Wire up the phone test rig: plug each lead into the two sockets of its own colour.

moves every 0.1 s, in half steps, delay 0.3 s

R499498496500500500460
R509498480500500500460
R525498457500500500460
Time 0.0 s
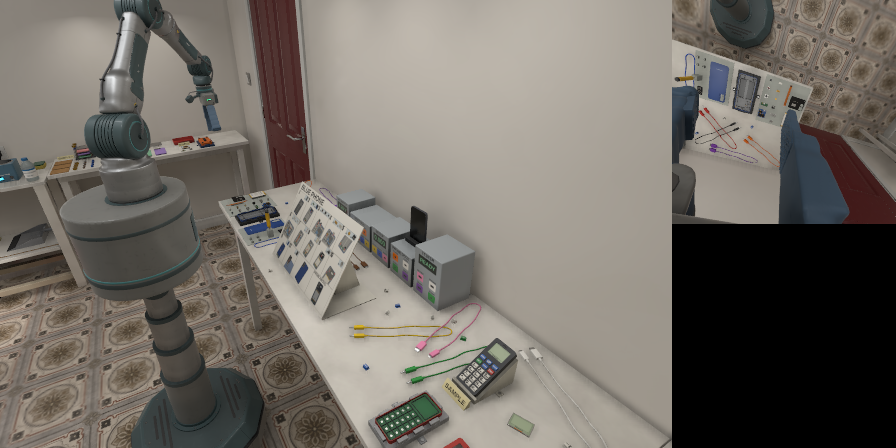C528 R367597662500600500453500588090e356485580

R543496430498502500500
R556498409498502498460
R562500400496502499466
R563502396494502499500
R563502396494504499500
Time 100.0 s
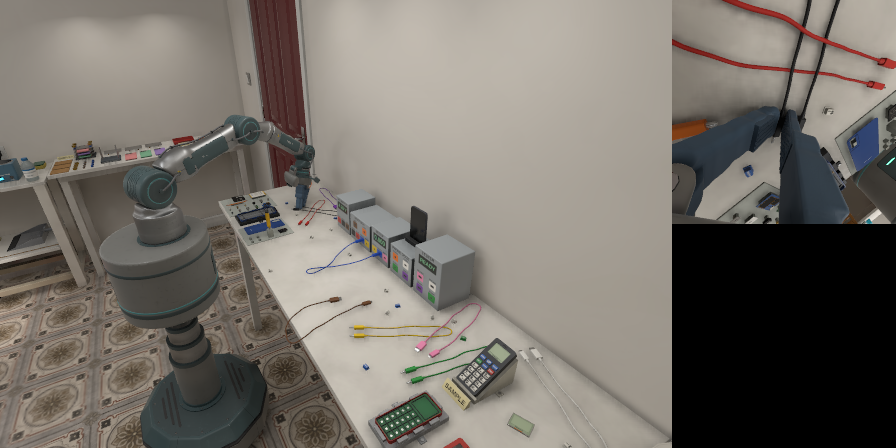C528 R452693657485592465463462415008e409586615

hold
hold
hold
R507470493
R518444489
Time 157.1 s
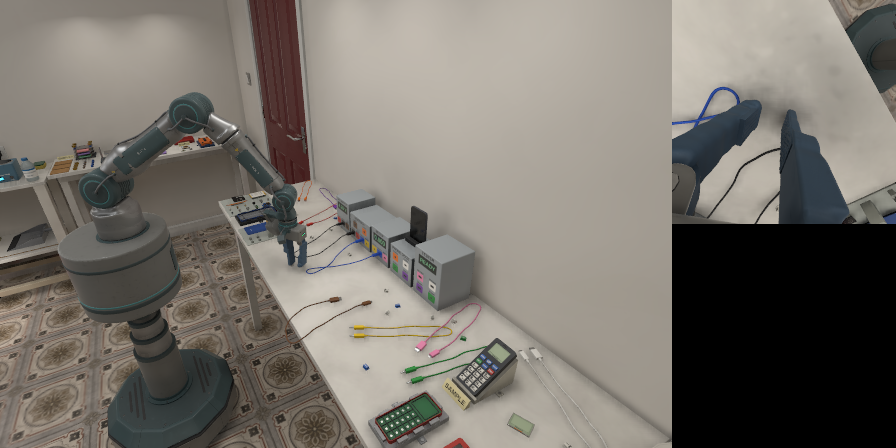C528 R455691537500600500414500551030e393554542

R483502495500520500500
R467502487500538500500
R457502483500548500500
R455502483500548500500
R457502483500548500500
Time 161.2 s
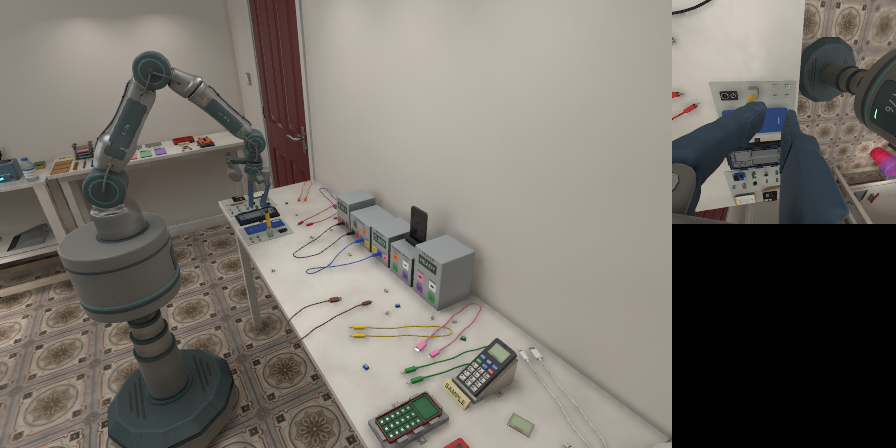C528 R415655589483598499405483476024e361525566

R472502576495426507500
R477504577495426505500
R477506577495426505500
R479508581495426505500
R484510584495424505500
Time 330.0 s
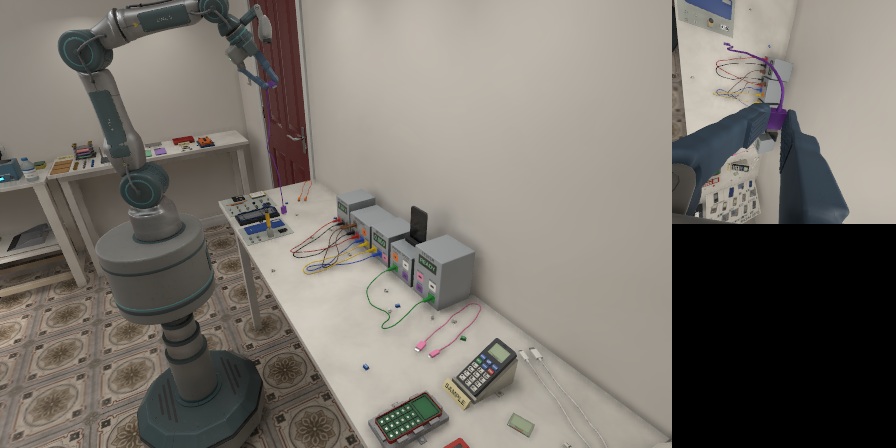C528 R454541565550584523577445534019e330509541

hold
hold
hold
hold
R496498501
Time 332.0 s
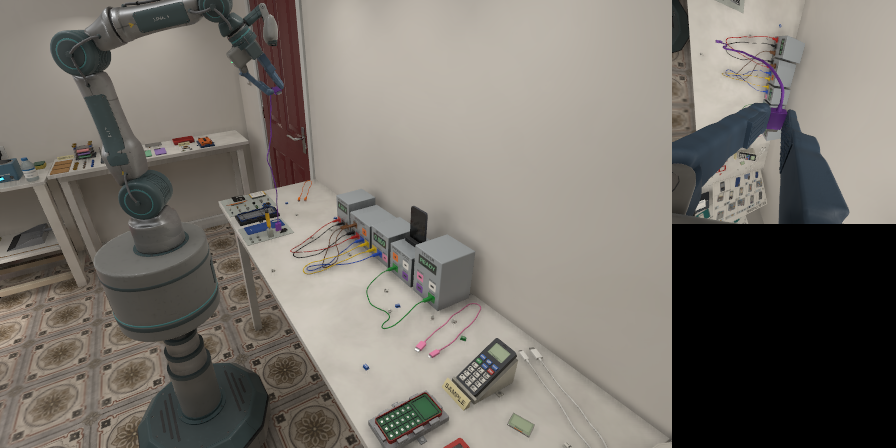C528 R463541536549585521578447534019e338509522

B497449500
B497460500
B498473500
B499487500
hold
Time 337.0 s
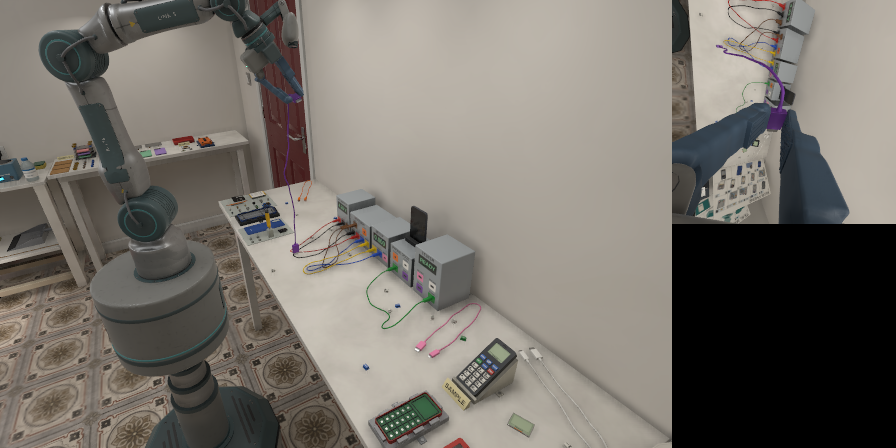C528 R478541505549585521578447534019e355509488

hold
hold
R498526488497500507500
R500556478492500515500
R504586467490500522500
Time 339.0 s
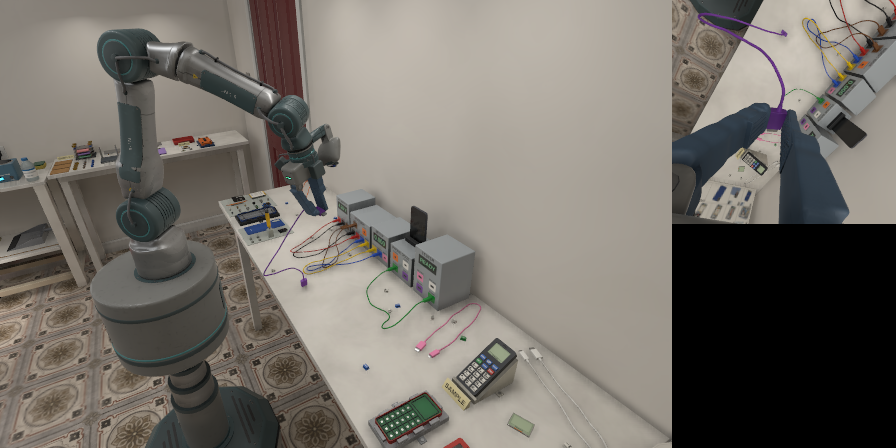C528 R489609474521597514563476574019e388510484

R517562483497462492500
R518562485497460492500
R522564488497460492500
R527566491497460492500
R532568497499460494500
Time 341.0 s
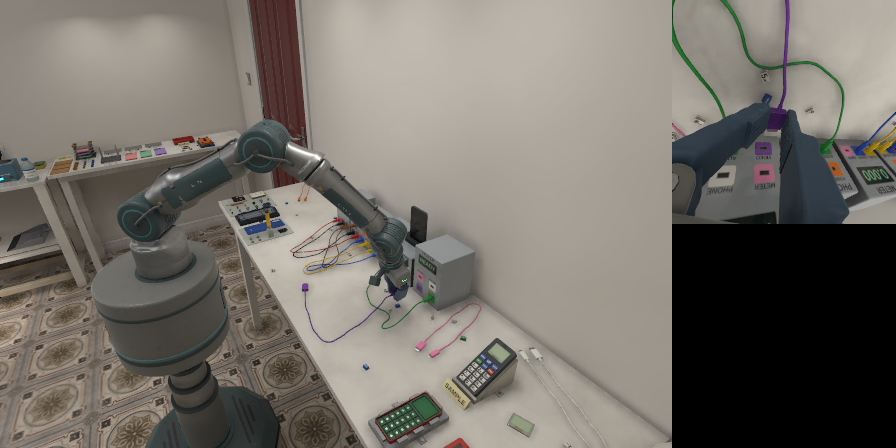C528 R538682481512593534456474586019e457562473

R498496502
hold
hold
hold
R519496515502494500500
R537496528502490498500
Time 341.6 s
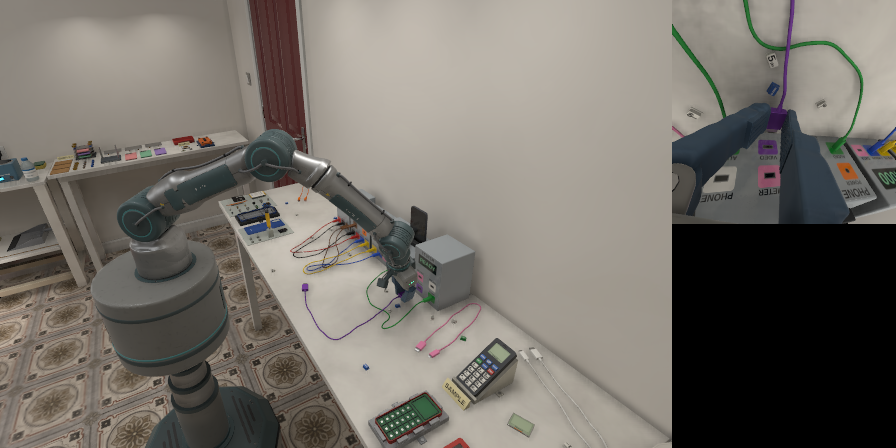C528 R544686483513593534456475586019e460568474

R539498526
R523496514
R511494506
R507496505
R509498507
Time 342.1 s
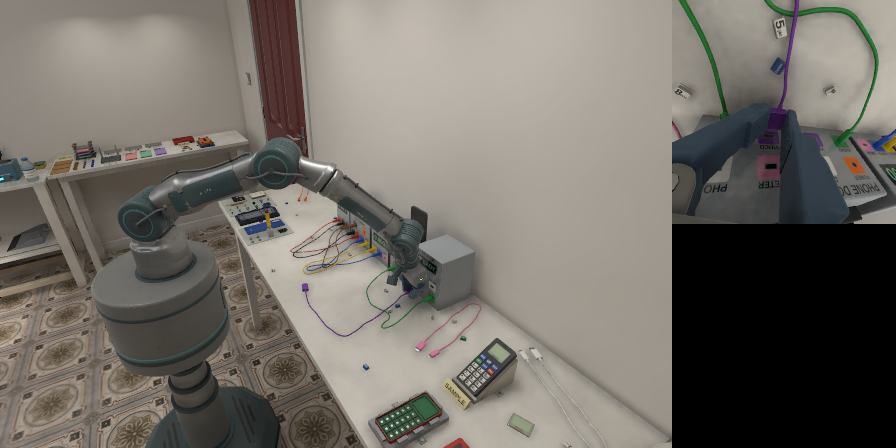C528 R551686487512593535452474584019e463574476

R512496508
R514494510502500498500
R516494511
R520492513503500493500
R523492514
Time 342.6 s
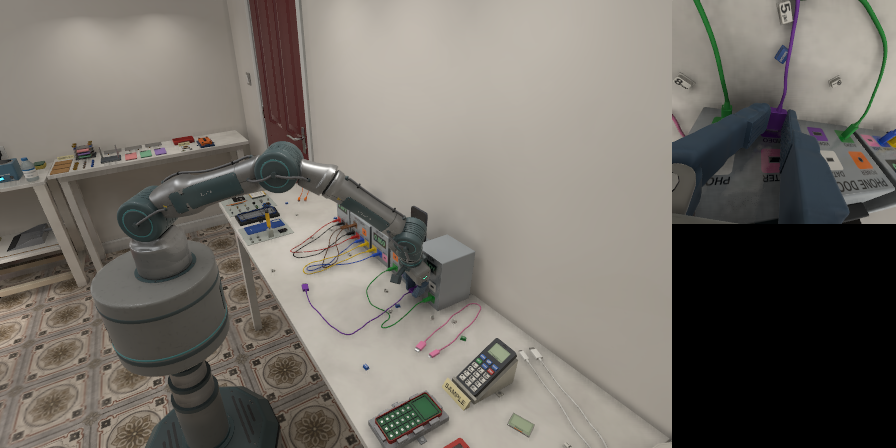C528 R553686488512593535452474584019e464576477

R525490516501500494500
R529490515
R529490515
hold
hold
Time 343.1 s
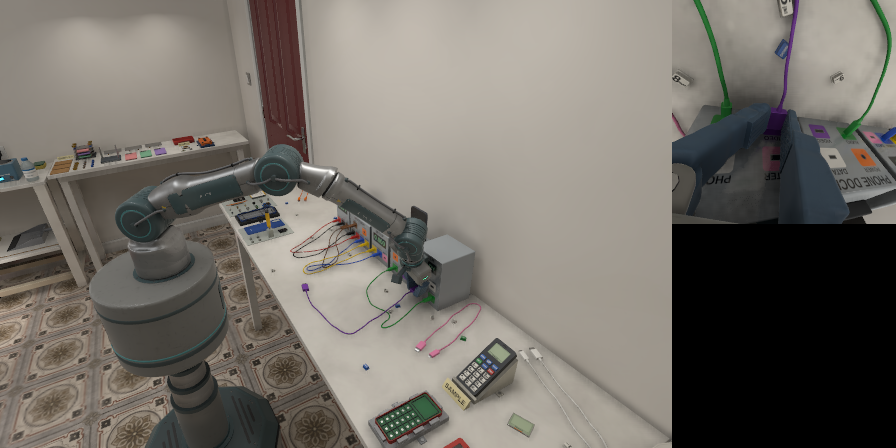C528 R554686488513592536453474584018e465579477

R514494508501498494514
R500496500
R491492497
R487486494
R483474483
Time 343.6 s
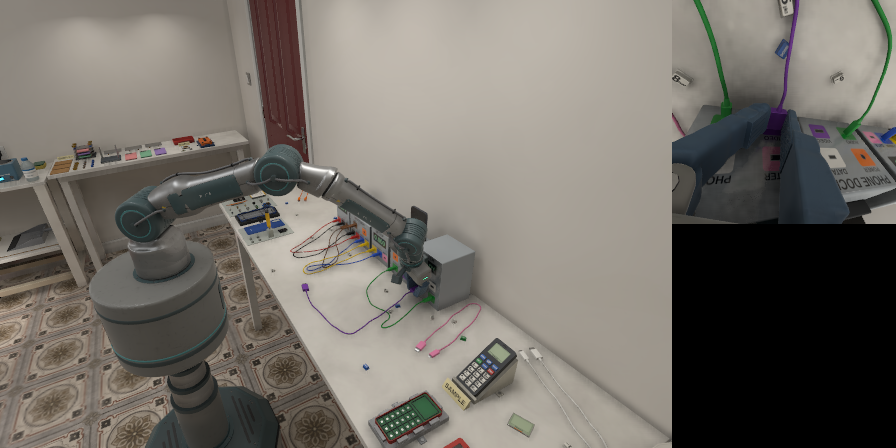C528 R554686488514592536453474584019e465579477

R470456477
R459444483500496500500
R449444497498488500500
R427456510496474503500
R410470517497466505500
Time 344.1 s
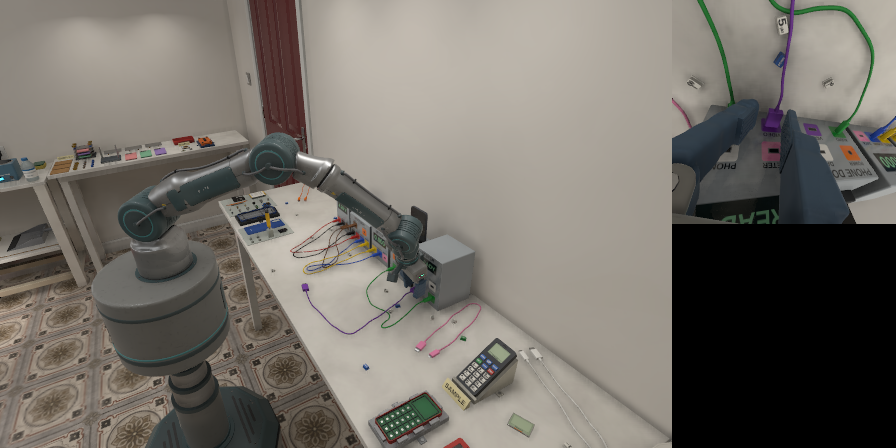C528 R550680485515592537452474584033e461570475

R431484512497474505500
R468494505498488502500
hold
hold
R498496500
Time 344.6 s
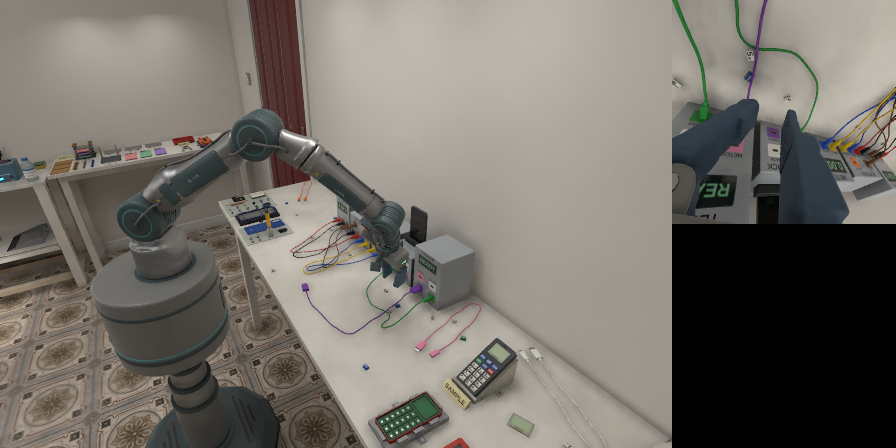C528 R534672487507593537437476574033e454556476

hold
hold
R498496502
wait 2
R496496501
hold
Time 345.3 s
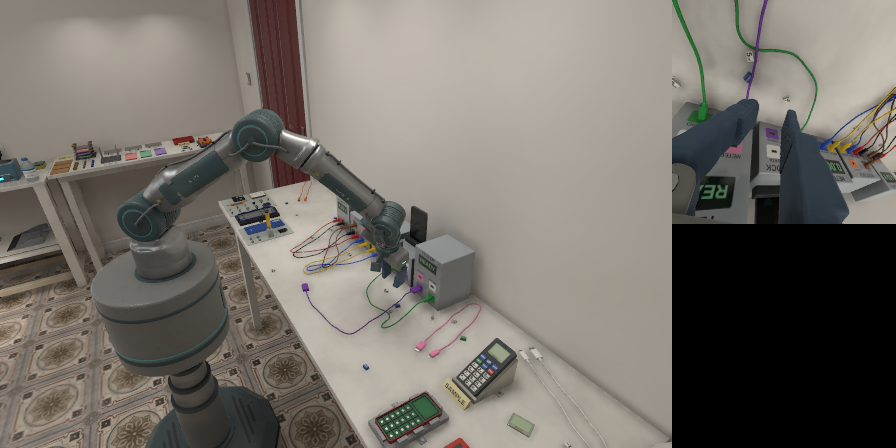C528 R534672487506593537437475573033e454556476

hold
R451498510496478501503
R406500520492456501500
R378500525490440502500
R378502525489436504500
R378504525489434504500
R378504525488434502500
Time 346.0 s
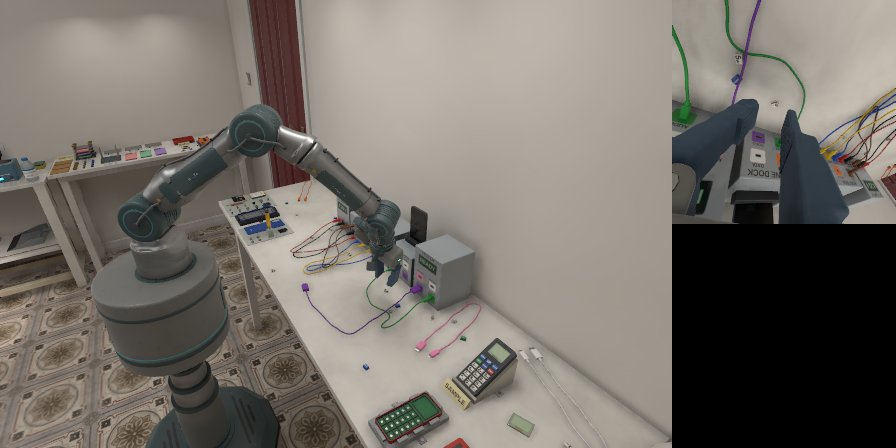C528 R529673489502593536430476567033e451552478

R378502523488436500500
R380502522488438500500
R384506522490442500500
R388512523492446499500
R402520521494456499500
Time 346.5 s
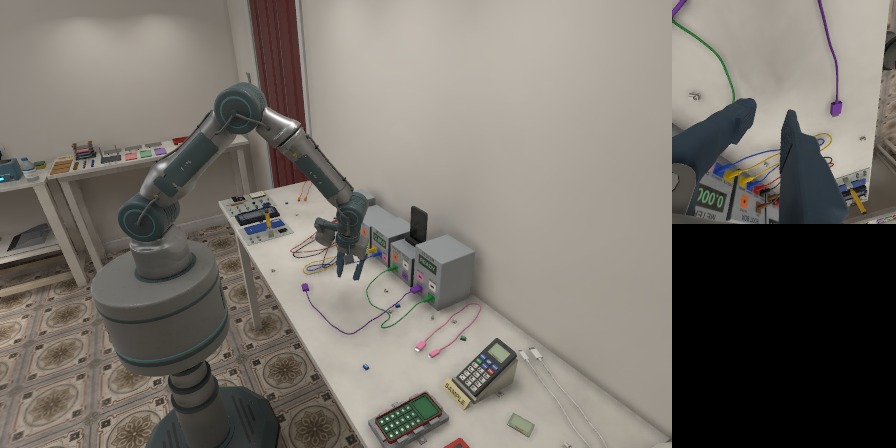C528 R496674495484596521404480519036e443540485

R422528517494466499500
R447536513496478499500
R467538510498488500500
R485524505500496500500
hold
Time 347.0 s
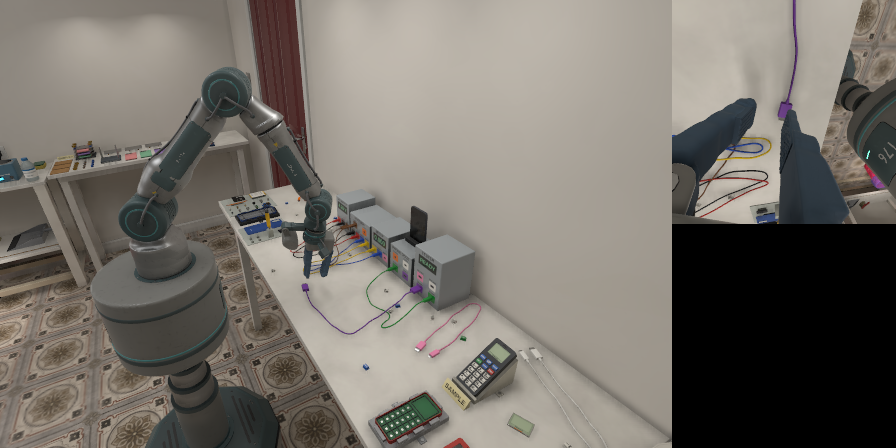C528 R471678501480598506404482479036e435533493

hold
R498496500500500500500
hold
hold
hold
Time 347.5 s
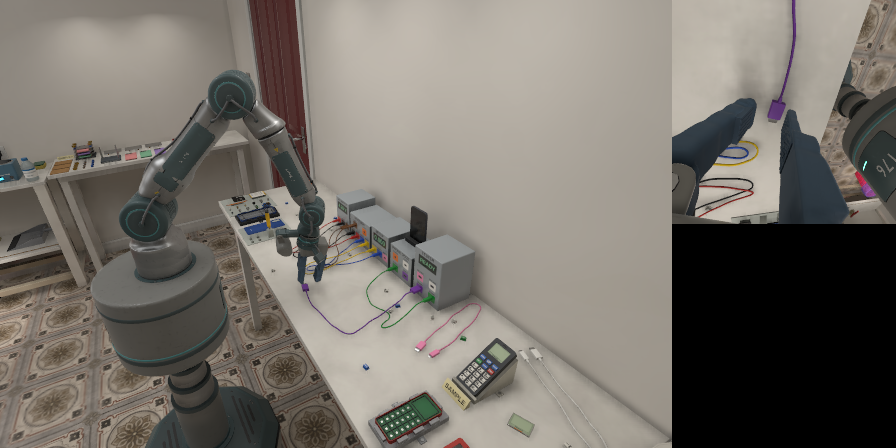C528 R467684502480598505405482473036e437535495

R498500500
hold
hold
hold
R492514499500506500487
R487532498500512500500
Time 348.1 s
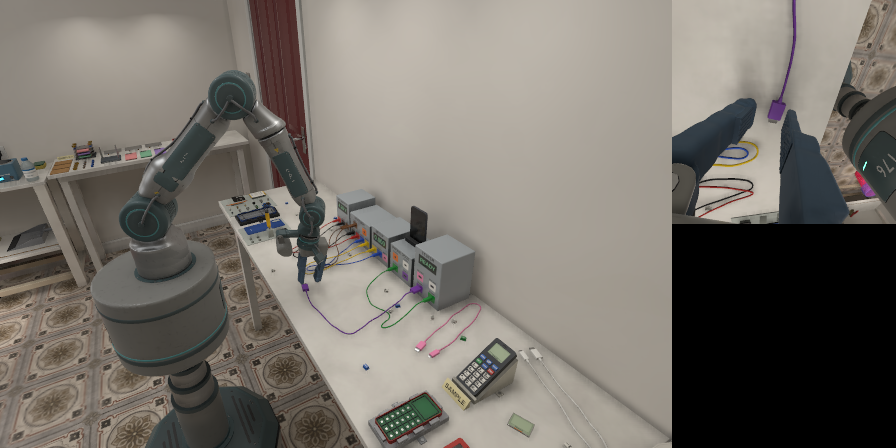C528 R467684502480598504405482473036e438536495

R487538498500512500500
R490528500
R492520503
R492516503
R496512503
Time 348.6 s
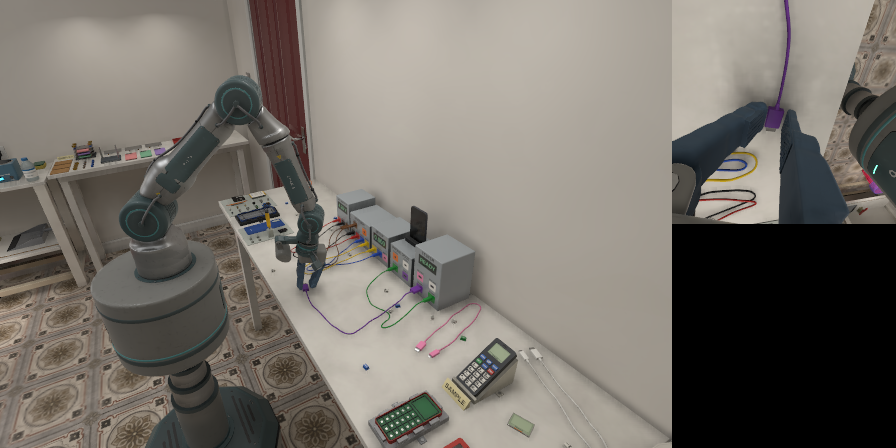C528 R466689501480598506404481479023e441539495

R498510500
hold
hold
R498510500500500500495
hold
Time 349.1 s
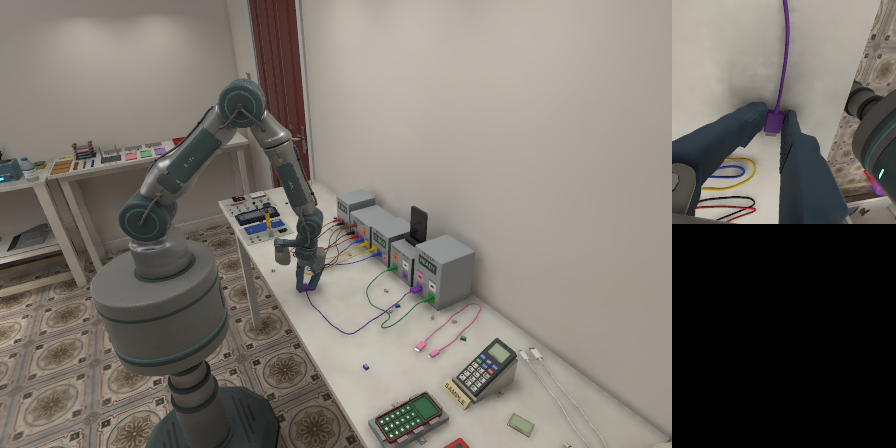C528 R465692502480598505404482480023e443541495

hold
R498510500502498498496
hold
hold
R498508500
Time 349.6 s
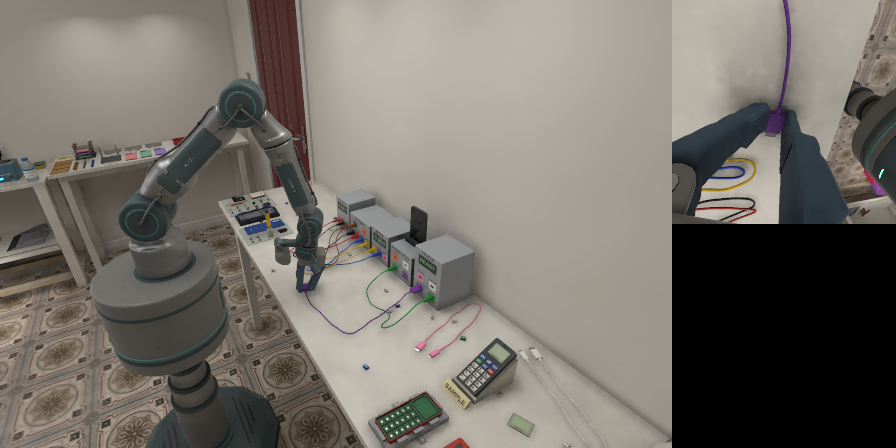C528 R465692502480598505404481480020e443541496

R498500500502500500500
R498488500
R498472500
R496460501
R496470501
hold
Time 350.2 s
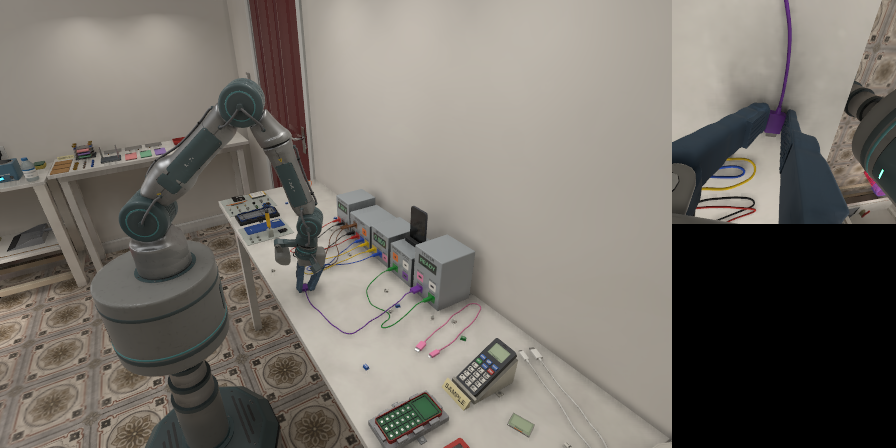C528 R466692502480598505404482479020e442540496

hold
R498498500
hold
R505484507500500500490
R521464519
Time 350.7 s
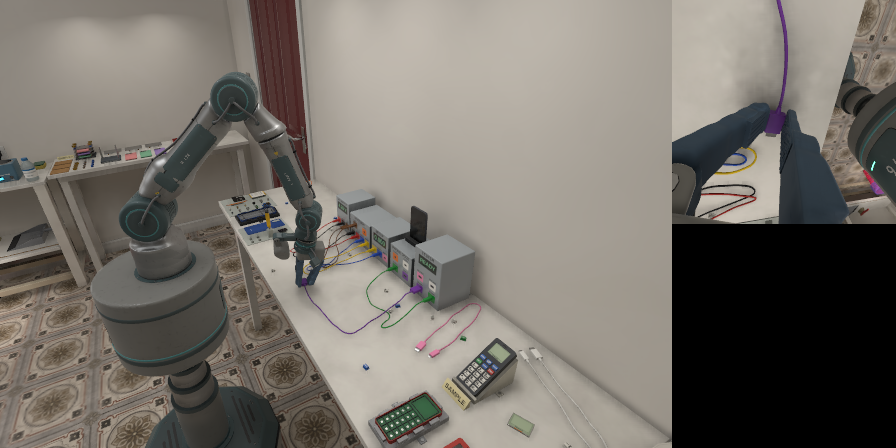C528 R465687502480598505404482479020e439537495

R538440532500508500500
R550422542500522502500
R565412546500540502500
R579410545500556502500
R594424537500568502500
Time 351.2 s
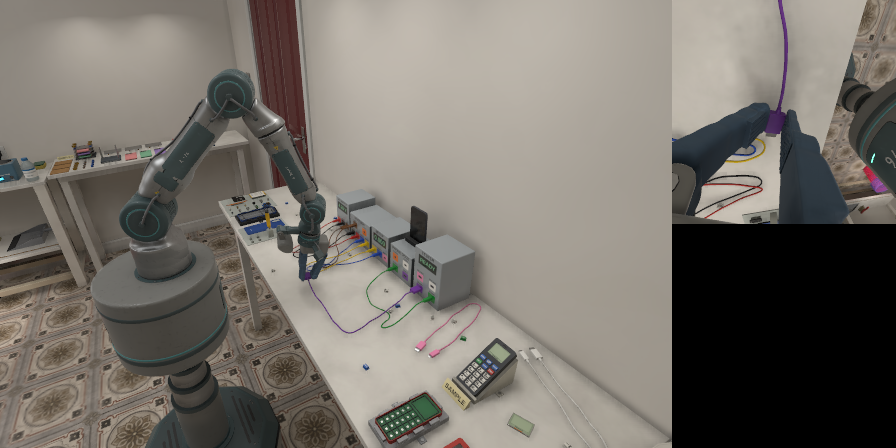C528 R470681505480598506404482481019e436534497

R609448522502572502500
R619474506502576502500
R624494491502576502500
R620516478502576502500
R612540465504574499500
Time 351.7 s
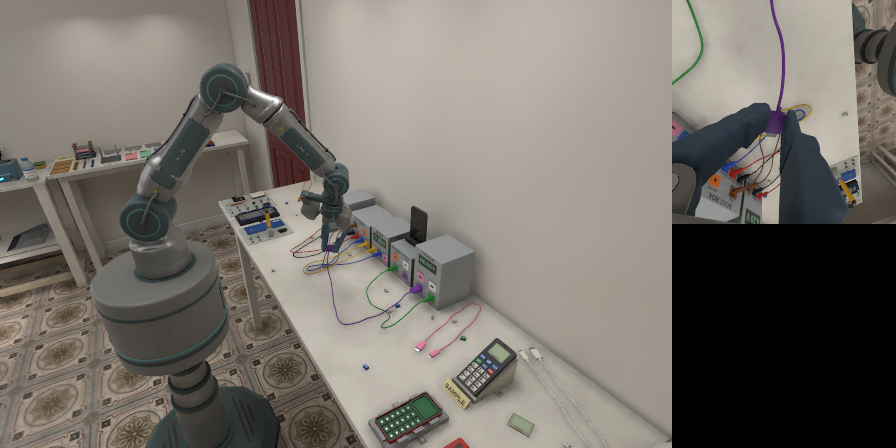C528 R491662514483598514406480528019e434532497

R602562454502568498500
R589576452502558498500
R576578461502542498500
R566572472
R557558486500506498500
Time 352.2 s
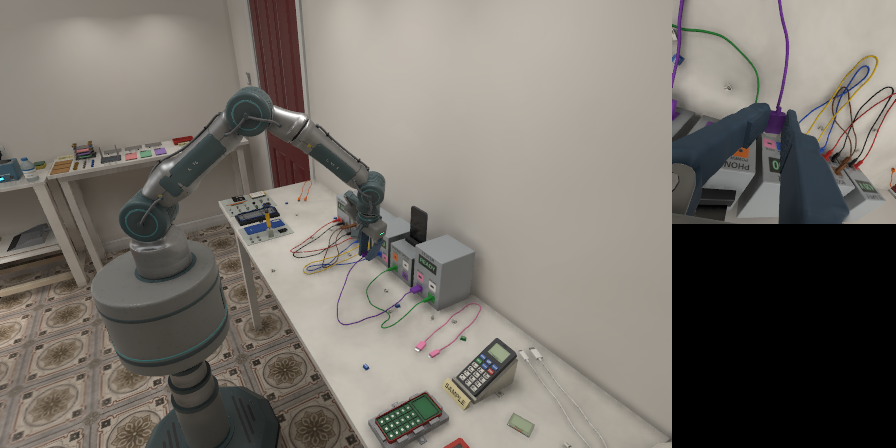C528 R520668508493597524441477578019e448547491

R544546495
R528530499
R512512500
R502500500
R496498499500500498500
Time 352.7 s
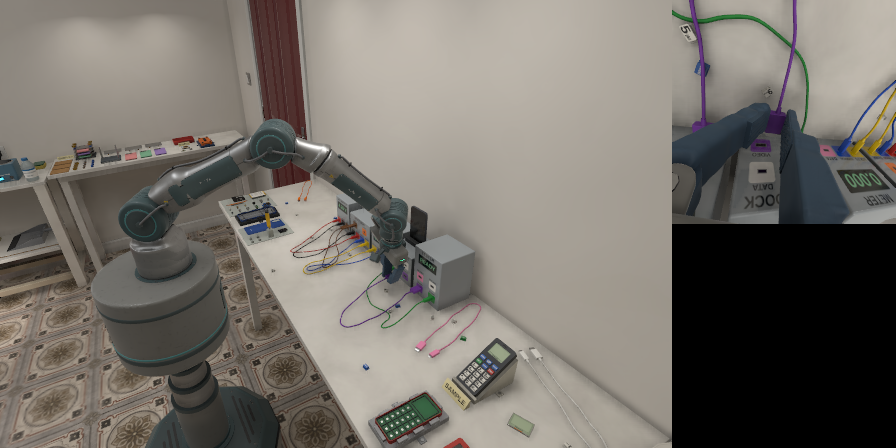C528 R537684502497597525457476587019e460566488

hold
hold
R511498506
R522498512
R523498514
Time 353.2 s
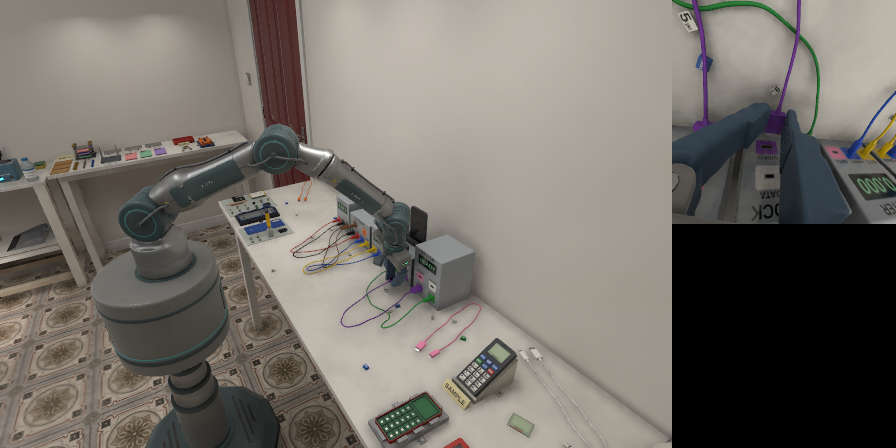C528 R539686502498597525457477587019e461568487

R516496511
R512494508
R512494508
R516494509502500498500
R520492513501500496500
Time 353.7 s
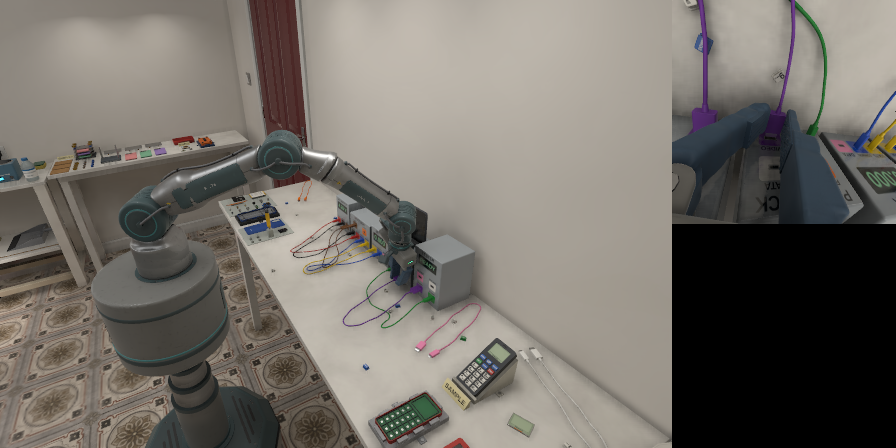C528 R543686504498597525457477587019e463573489

R525492514503500493500
R529490515503502491500
R527488514503502491500
R529488515
hold
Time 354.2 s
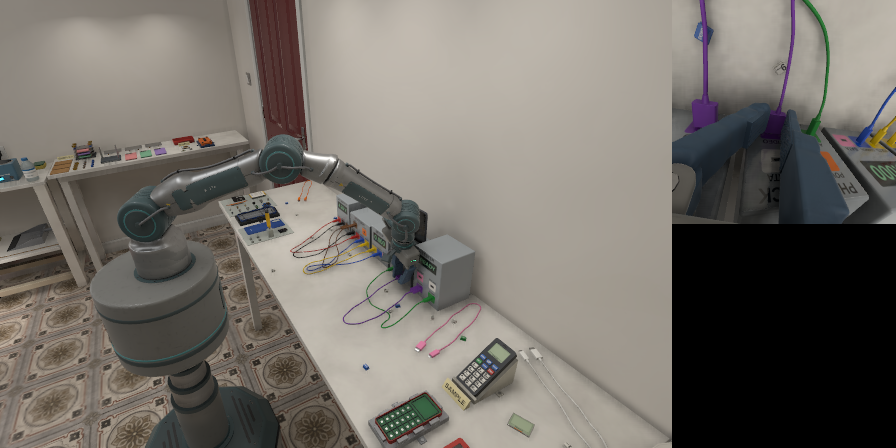C528 R545686505497597525457476587019e464576489

R529488515
hold
hold
R514492508502502489510
R500496502502502489506
R494492499
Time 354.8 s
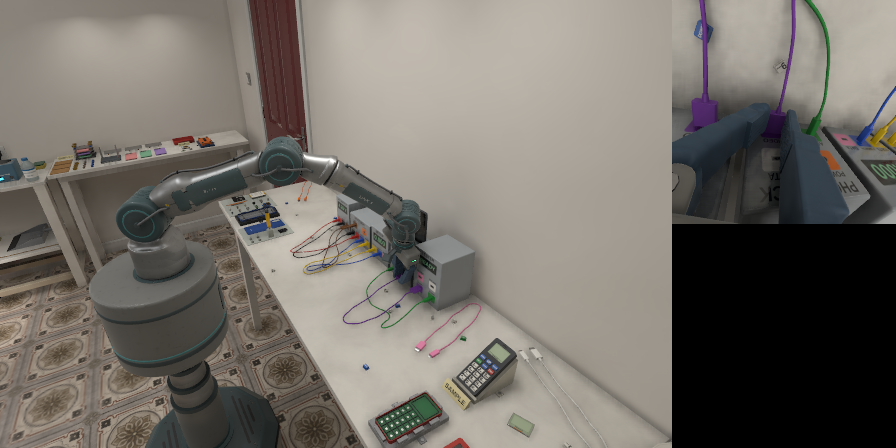C528 R545686505497597525457476587019e465577489

R489484496
R484468487
R475452482
R463444496500504500500
R454444518500508500500
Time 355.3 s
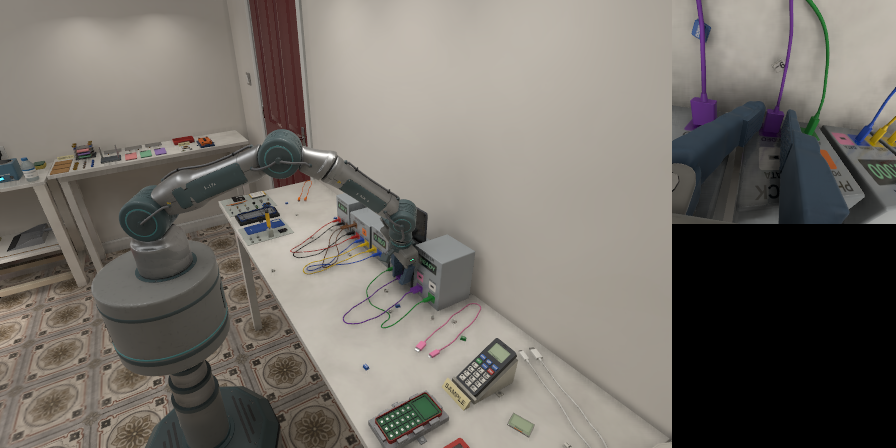C528 R545685505501597526457477587025e463572489

R445446548500518502500
R440446567500526502500
R437448582501534504500
R438450586503538504500
R442454587503540504500
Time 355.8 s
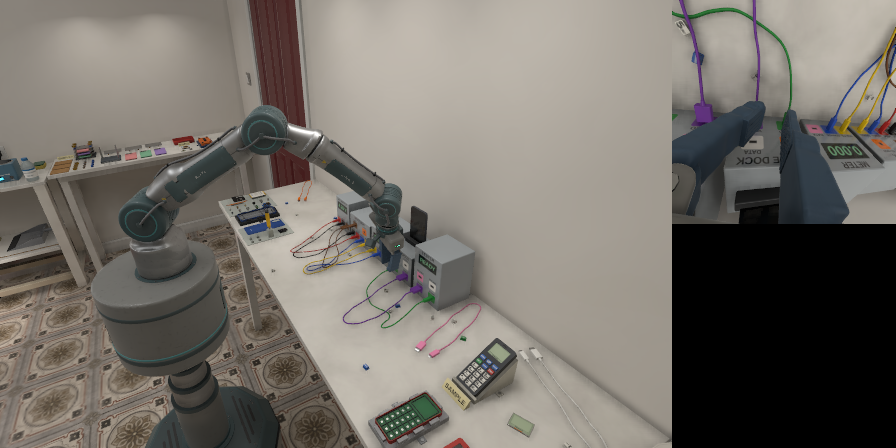C528 R535672509504596526465477591025e455556490

R445458584503540504500
R447462584503538504500
R451464579503538504500
R452464577503540504500
R454464575504540501500
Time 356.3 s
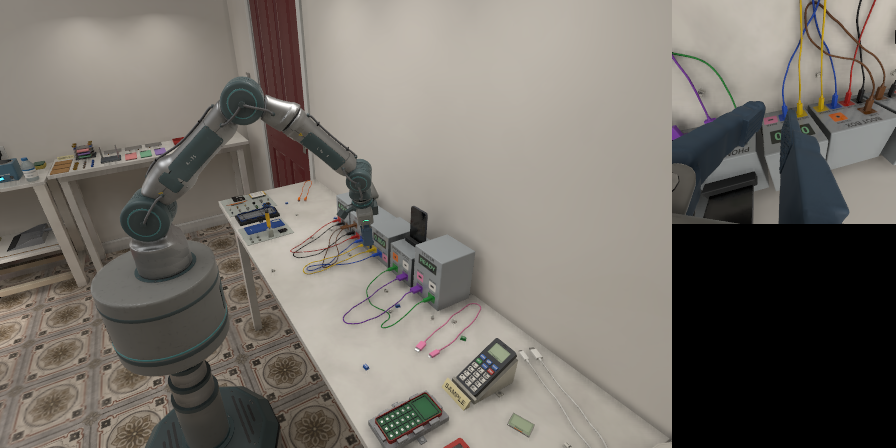C528 R520661530510596525497475597025e442540500

R454466575504540501500
R454466573504540501500
R456468572503540504500
R455468571504540501500
R455468571504540501500
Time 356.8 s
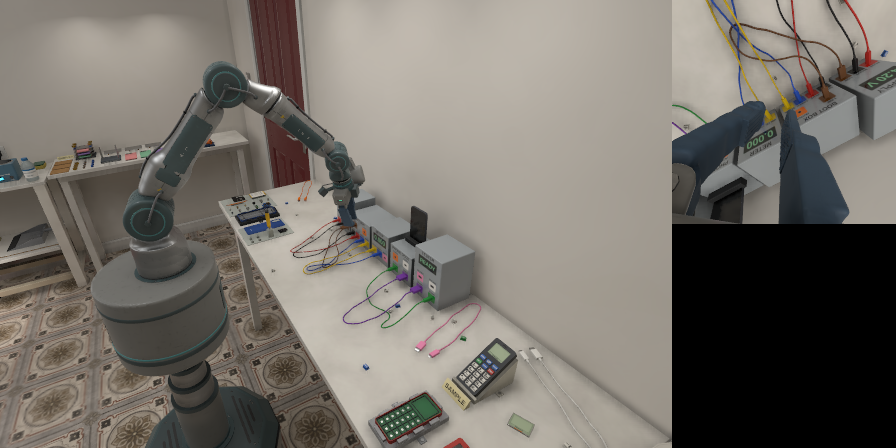C528 R510654547516596523528473592025e429531509

R455466569504540501500
R457466568504540501500
R455468571504540501500
R455468571504540501500
R455468571504542501500
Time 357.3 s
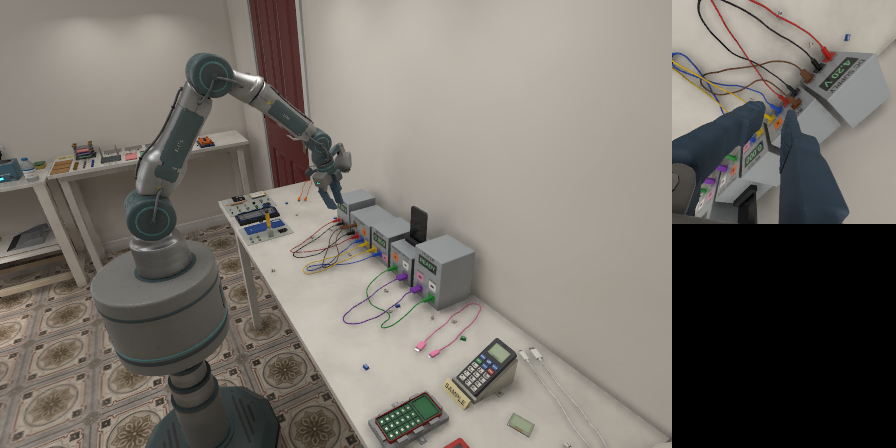C528 R499645567523596518560471574025e419526517

R455466571504542499500
R454466573504540499500
R450464575504540499500
R450464577504540499500
R447464582504540499500
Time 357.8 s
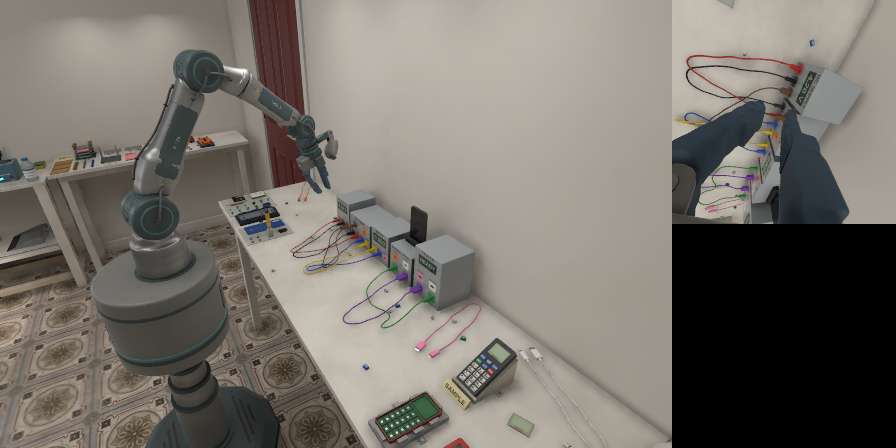C528 R488638585529595512582469548025e410524524

R445464584504540499500
R444464587504540499500
R444464587504536499500
R448468578504530499500
R455474567502524500500
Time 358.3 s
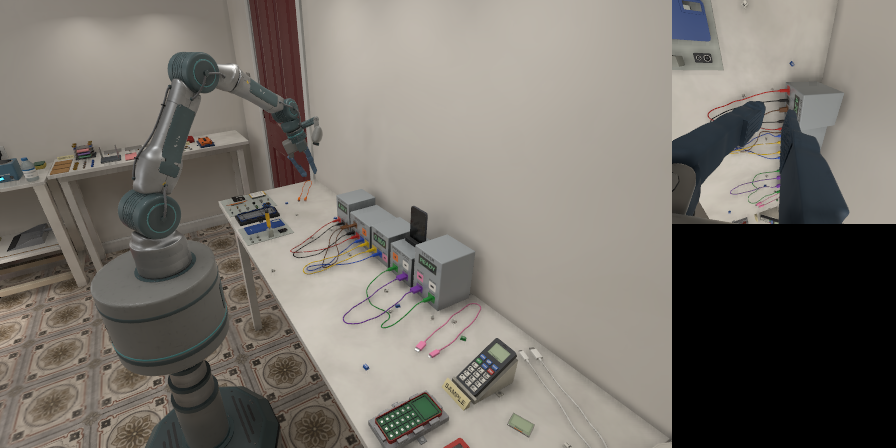C528 R475629606533594504593467516025e403526534

R464482553502518500500
R471488542502510500500
R484494523
R493494505500502500500
hold
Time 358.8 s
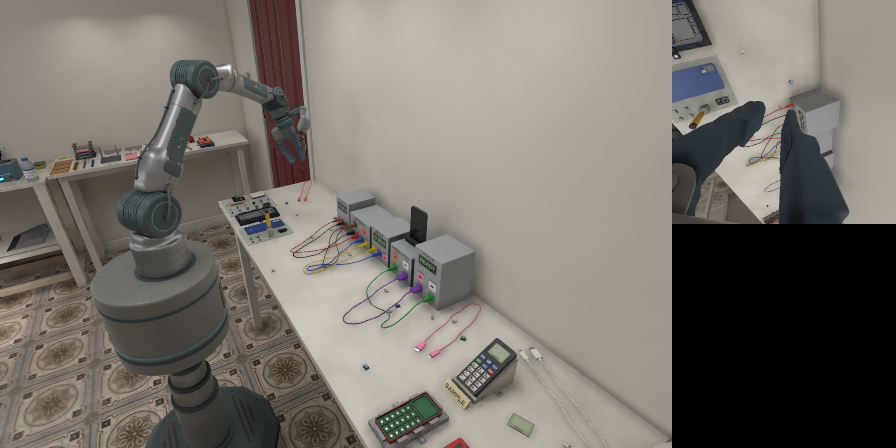C528 R464623624534594498594466494025e399531545

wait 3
R499498496
R501498494
hold
hold
R499496496
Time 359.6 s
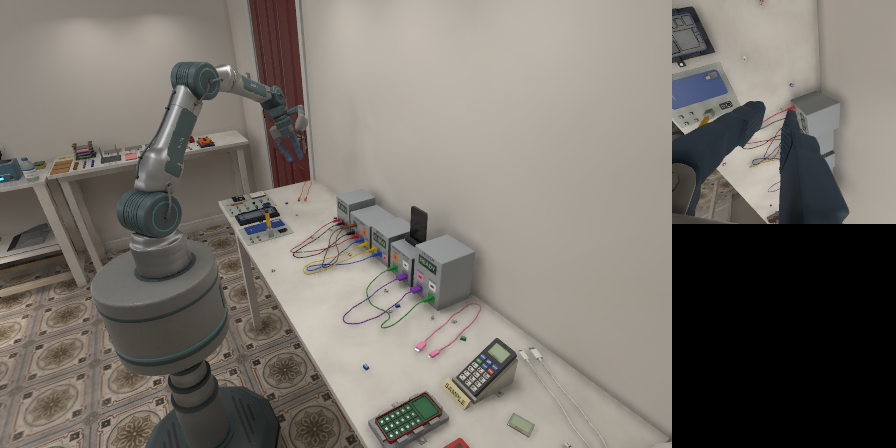C528 R462623627534594497594466493025e398533548

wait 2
B499502500
B497511500
B495524500
B492539500
B489550500
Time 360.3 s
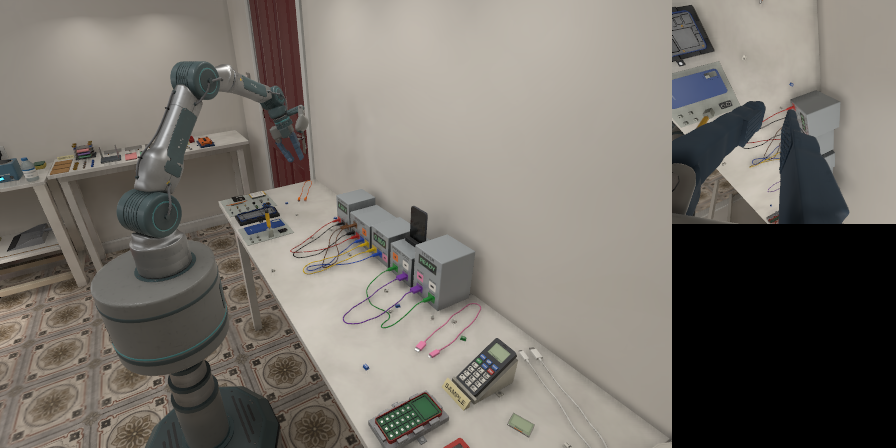C528 R463623626534594497594466493025e398532547

B486559500
B485564500
B485566501
B486564501
B487559500
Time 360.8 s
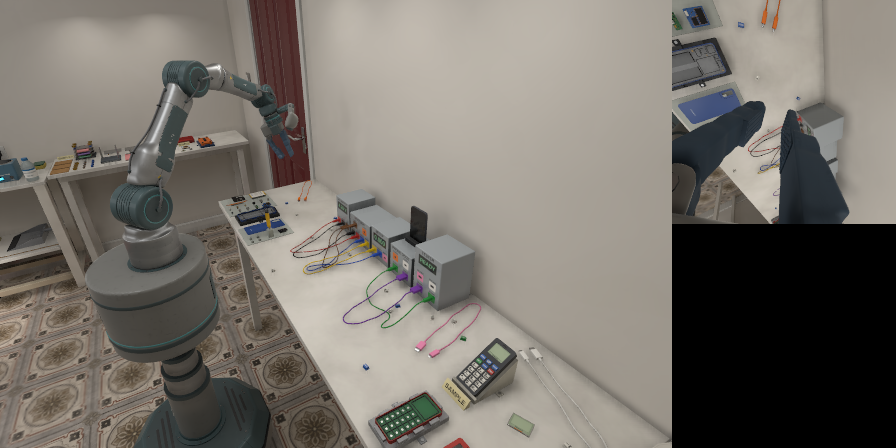C528 R449623641533594497594466493025e385532562

B489551500
B491540500
B494527500
B497513500
hold
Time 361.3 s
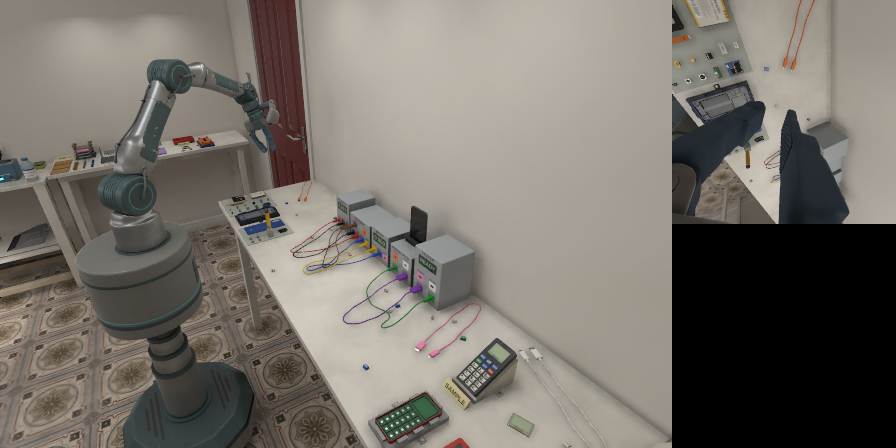C528 R428623665534594497594466493025e364532586

hold
hold
hold
hold
hold
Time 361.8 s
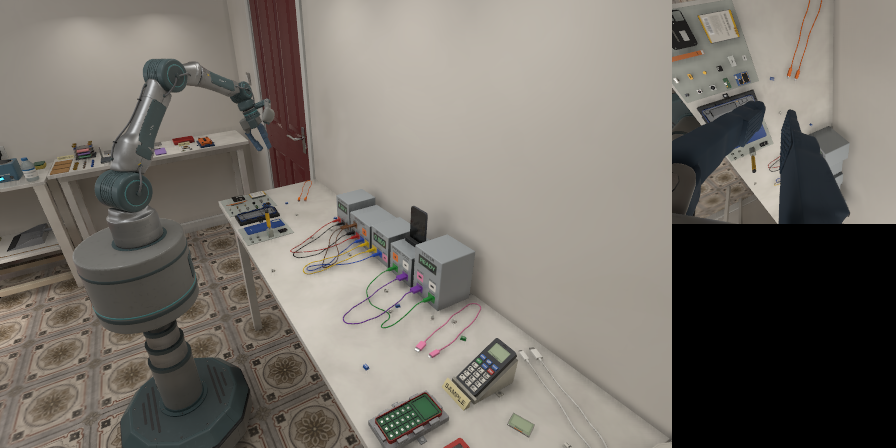C528 R424622669534594497594466493025e359532591

hold
R513522504
R528550511
R541580517
R546590521
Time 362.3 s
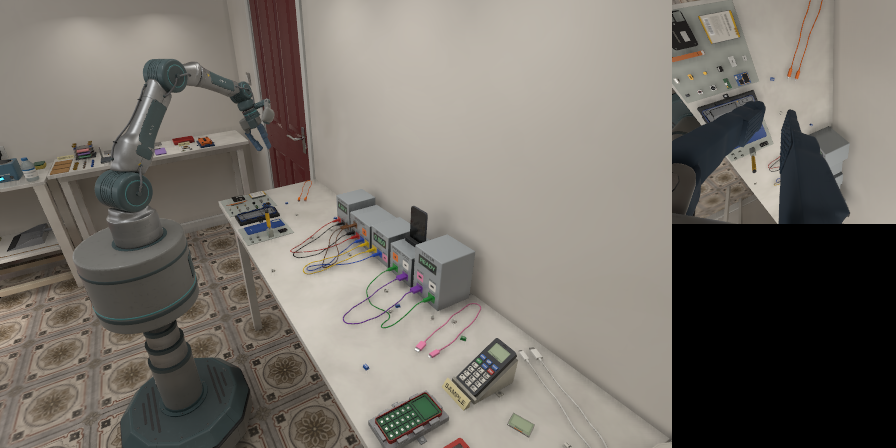C528 R423623670534594497594466493025e359532591

R548598522
R548600522
R548602522502502500500
R548602522
R546604523
